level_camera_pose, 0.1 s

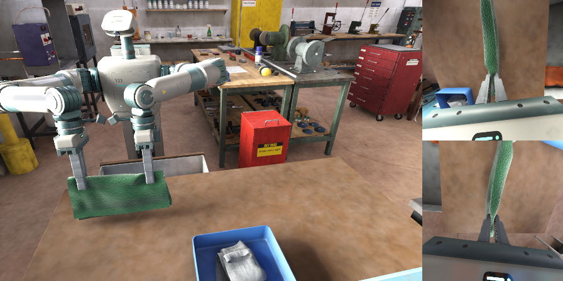R -390 488 602, 4 98 -19, 19 -20 -96, 10. L -192 488 633, 4 98 -19, -19 20 96, 10. Base. Camera 1499, 0 49 87, 100 0 0
R402622400504598481519480404010 L452622408504598481481520596010 B500500500

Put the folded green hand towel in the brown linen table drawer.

R399622417503599487519487403006 L449622425502599487480513597006
